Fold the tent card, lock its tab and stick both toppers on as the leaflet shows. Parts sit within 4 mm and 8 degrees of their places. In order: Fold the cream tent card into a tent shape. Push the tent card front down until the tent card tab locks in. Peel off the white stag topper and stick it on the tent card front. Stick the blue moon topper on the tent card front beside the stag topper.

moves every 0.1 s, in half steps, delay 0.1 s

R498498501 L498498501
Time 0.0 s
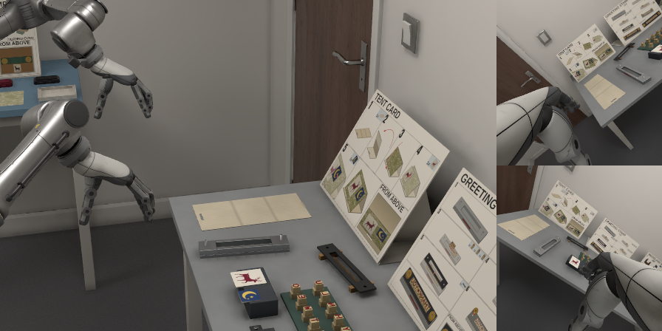C525 R427692598500600500599500517104t509490633i525612635m507613635r489613631e366666518 L414686720500600500401500483104t509510633i525388635m506387635r489387631e344634791

Ri499500500m500498500
Ri497500500m499479498r500489501
Ri494500500m498453484r499455493
Ri493500499m500443458r499437468
Rm501460455r500449443
Rm502484469r500478451
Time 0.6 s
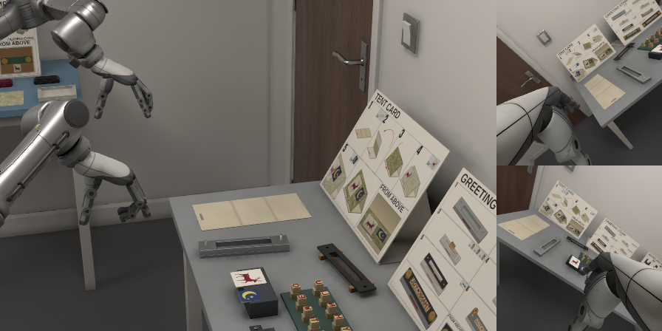C525 R427692598500600500599500517077t509490633i518612634m505555605r488554610e366666518 L414685720500600500401500483104t509510633i525388635m506387635r489387631e344634791

Rm501496488r501496478
Rm500499493r501500493
Rm500500495r501500497
Lt500498501i500498499
Lt503481504i501489496m500492499r500497499
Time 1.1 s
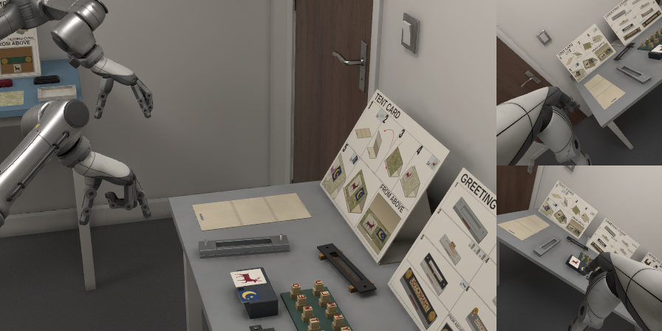C525 R427692598500600500599500517073t509490633i517612634m507547581r489543572e366666518 L414685720500600500401500483104t509510633i525388635m506387635r489387631e344634791

Lt509442502i502474486m499480496r498487496
Lt516411485i503468479m499464488r496478491
Lt518411466i503473479m498459478r494469483
Lm499471480r495472480
Lm499486488
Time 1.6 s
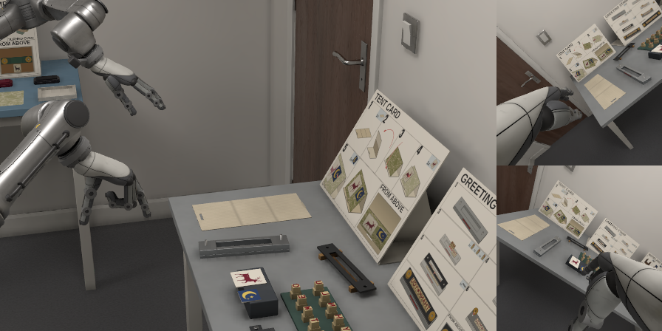C525 R427692598500600500599500517073t509490633i517612634m507547581r489543572e366666518 L414685720500600500401500483048t526412616i528351611m505343618r483357618e344634791

Lt502491491i500497497m500499499r499497497
Lt500500499i501505504m500519514r500510508
Lt499505500i502516514m500580522r502551523
Lt498514500i502529520m501613482r506598500
Lt498515499i502522515m501589442r507596449
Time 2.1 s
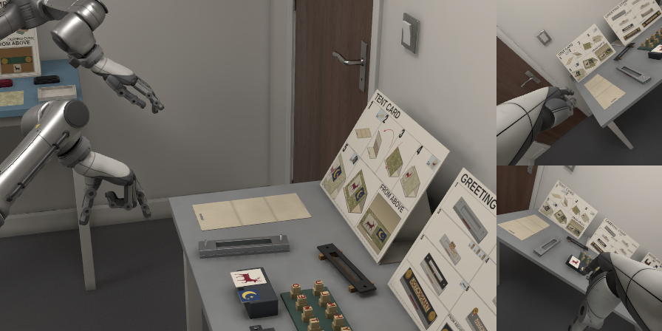C525 R427692598500600500599500517073t509490633i517612634m507547581r489543572e366666518 L414685720500600500401500483008t529400603i530359618m505393636r483383629e344634791

Lt498513502i501513507m501538443r505554434
Lt499506500i500508504m500505474
Lt500502498
Lt500501499r500499496
Lt500501500i500501500m500500497
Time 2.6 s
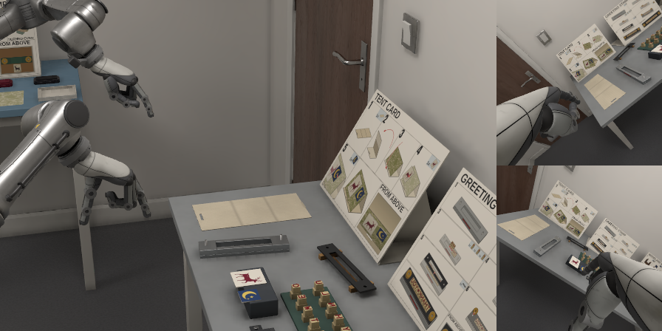C525 R427692598500600500599500517073t509490633i517612634m507547581r489543572e366666518 L414685720500600500401500483000t527414601i531381631m505457576r489460565e344634791

L497502497500502500500
L498520466498512496500
L501544429498524495500m501500497
L502558407495532494500
L502558403495534494500
L500558403495536494500
